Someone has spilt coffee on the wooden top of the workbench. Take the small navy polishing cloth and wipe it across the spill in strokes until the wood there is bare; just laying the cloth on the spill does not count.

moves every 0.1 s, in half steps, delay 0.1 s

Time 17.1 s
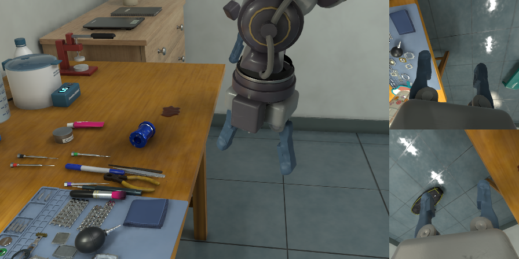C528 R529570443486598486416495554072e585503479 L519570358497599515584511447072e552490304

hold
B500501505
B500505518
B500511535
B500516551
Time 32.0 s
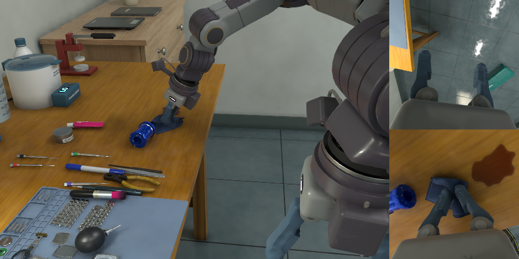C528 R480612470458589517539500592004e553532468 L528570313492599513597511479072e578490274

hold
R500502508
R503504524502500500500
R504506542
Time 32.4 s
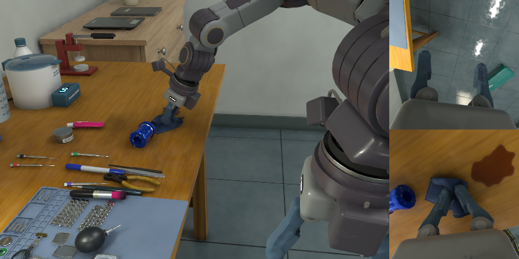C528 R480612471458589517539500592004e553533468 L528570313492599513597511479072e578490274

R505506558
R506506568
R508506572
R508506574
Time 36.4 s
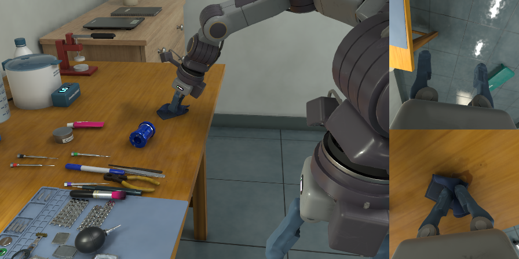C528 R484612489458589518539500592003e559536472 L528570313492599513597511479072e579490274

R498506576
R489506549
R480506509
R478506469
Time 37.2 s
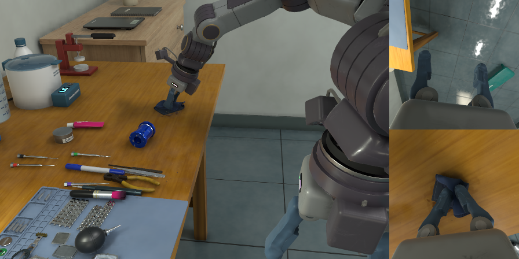C528 R480612493458589518539499592004e554535469 L528570313492599513597511479072e578490274

R506508424
R513508449
R519508485
R521508521
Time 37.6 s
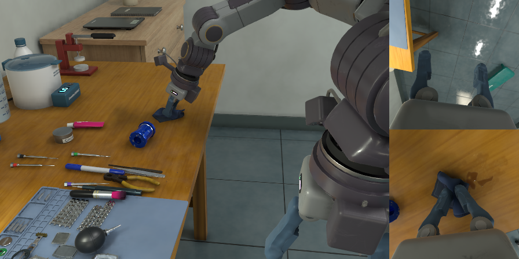C528 R481612481458589519539499592003e555534469 L528570313492599513597511479072e578490274

R519508549
R516508567
R512508575
R510506578
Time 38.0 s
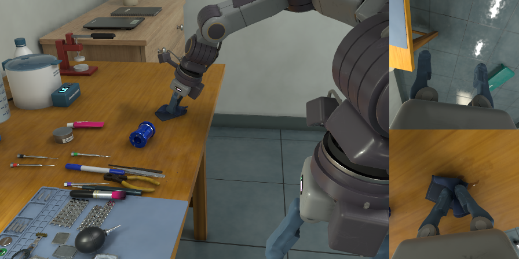C528 R483612488458589518539500592003e558536471 L528570313492599513597511479072e579490274

R510506578
R508506578
R508506578
R508506572
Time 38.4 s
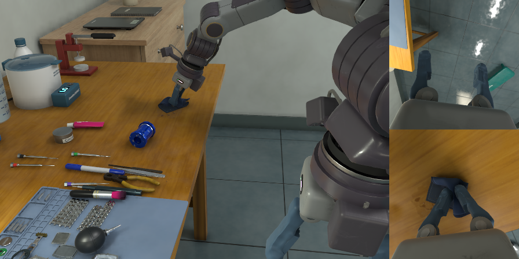C528 R484612500458589517539500592003e557536470 L528570313492599513597511479072e579490274

R508506564
R507506548
hold
hold
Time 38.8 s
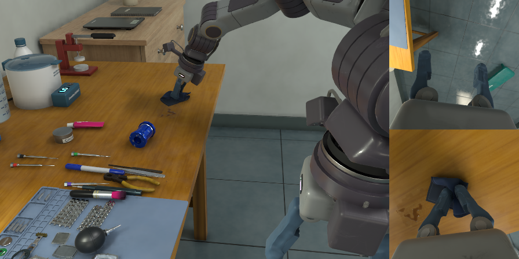C528 R484612510458589517539500592003e553538468 L528570313492599513597511479072e579490274

hold
hold
R500506502
R485506489
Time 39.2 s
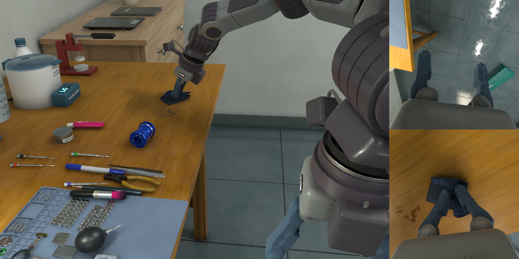C528 R484613510458589518539500592003e552538468 L528570313492599513597511479072e579490274

R470506474502502500500
R467506452
R474506433
R488506425
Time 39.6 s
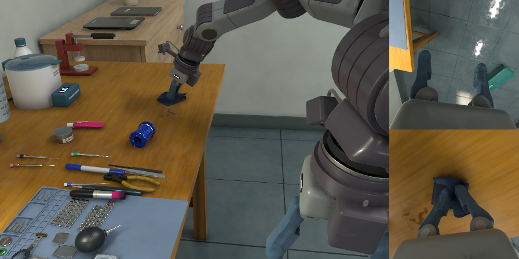C528 R480612506458589519540499592003e550538467 L528570313492599513597511479072e578490274

R496506422
R498508422
R496508422
R495508420
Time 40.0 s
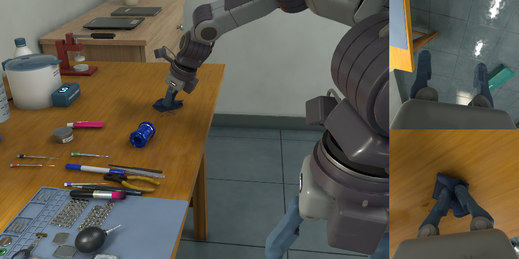C528 R479612495458588520540499592003e552535468 L528570313492599513597511479072e578490274

R500508422
R510508427
R523508441
R534508472
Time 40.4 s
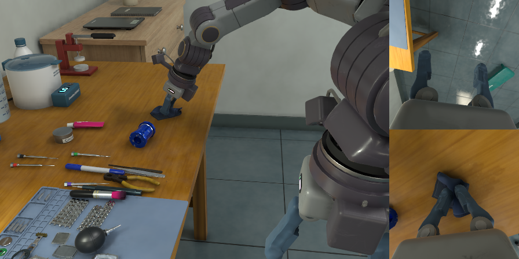C528 R479612484458588520540499592003e553534468 L528570313492599513597511479072e578490274

R538508504
R532508534498500498500
R523508553
R516508563
